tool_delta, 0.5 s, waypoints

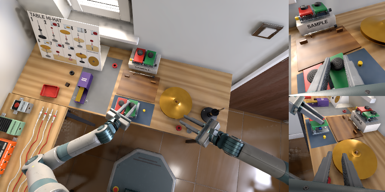R 218 897 128, -61 60 51, 64 0 77, 26. L -66 980 227, 44 59 68, 85 -3 -52, 34. Base. Camera 1051, 1 96 28, 100 -1 0

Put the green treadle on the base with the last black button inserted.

R500500500 L490501508502499503466 B500500500
